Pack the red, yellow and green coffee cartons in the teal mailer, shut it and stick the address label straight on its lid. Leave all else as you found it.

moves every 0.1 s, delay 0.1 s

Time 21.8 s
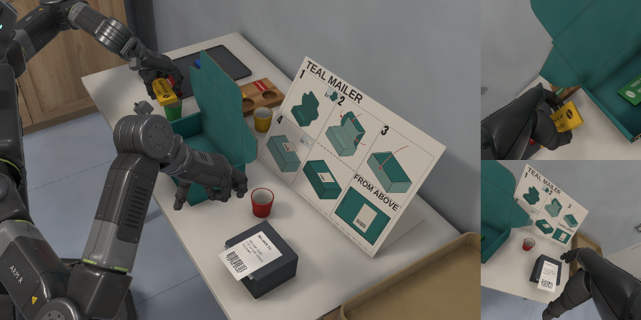C544 R487680410500600500594500534096t515488623i524605624m506606625r490540567l479539560e443672338 L451713532500600500410500457044t515482624i523423625m506423625r490458556l478459551e375678584

L522499433500496500500e573497458
L530499436500496500500e568496452
L536499440500497500500e559485449
L538506445499498500500e548487450
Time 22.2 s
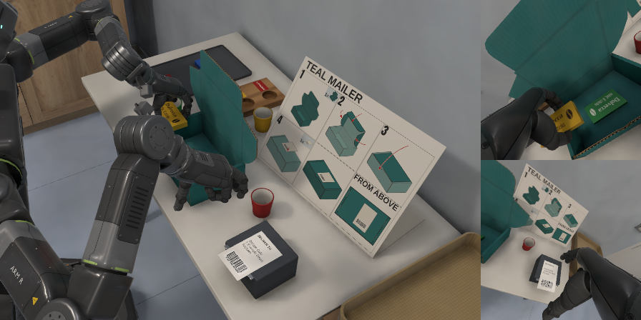C544 R488680410500600500594500534096t515488623i524605624m506606625r490540567l479539560e443672338 L463713504499600501412500452044t515482624i523423625m506423625r490458556l478459551e409675564

L536518451499498499500e539498452
L527531464500498499500
L514542481
L504542495
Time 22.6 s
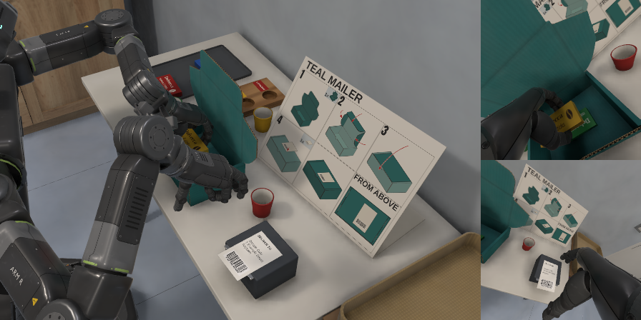C544 R488680409500600500594500534096t515488623i524605624m506606625r490540567l479539560e443672338 L474724488499600501413500450044t515482624i523423625m506423625r490458556l478459551e421677549

L499532501
L499519502
L499508501
hold
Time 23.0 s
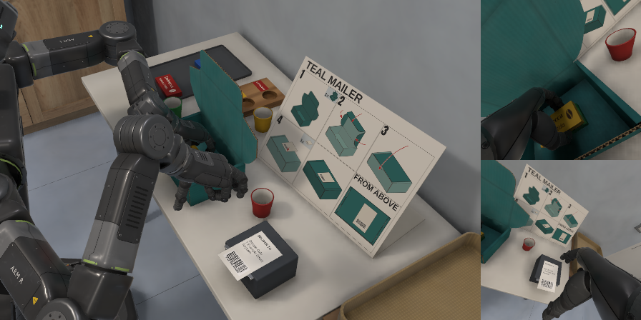C544 R487680410500600500594500534096t515488623i524605624m506606625r490540567l479539560e443672338 L474733489500600500413500450044t515482624i523423625m506423625r490458556l478459551e421683549

hold
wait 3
L498499501
L498499502
hold
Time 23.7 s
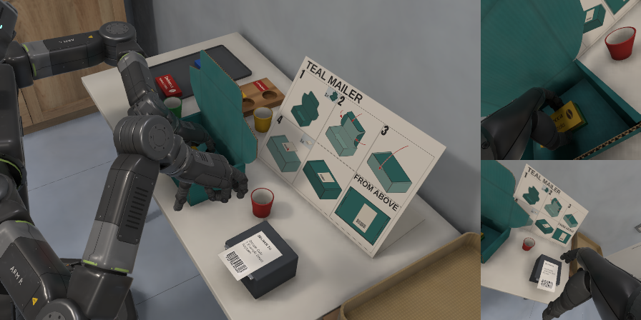C544 R487680410500600500594500534096t515488623i524605624m506606625r490540567l479539560e443672338 L474733489500600500413500450044t515482624i523423625m506423625r490458556l478459551e421683549

hold
hold
L499498500t501484497i500508499m500508498r500499500
L499497500t500495500i500503500m500503500r500499500
Lt500501500i500499500m500499500r500501500
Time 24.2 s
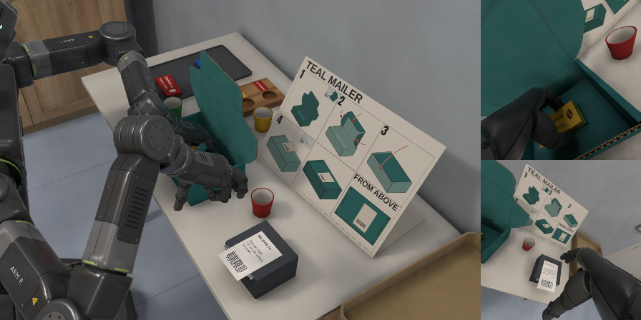C544 R487680410500600500594500534096t515488623i524605624m506606625r490540567l479539560e443672338 L474733489500600500413500450044t515483624i524423625m506423625r490457556l478459551e420683549

Lt500501500i500499500m500499500r500501500
L499496501t500501500i500498500m500498500
L499493501t500501500i500498500m500498500
L499482501t500505500i500495500m500495500r500500501l500501501e501488500
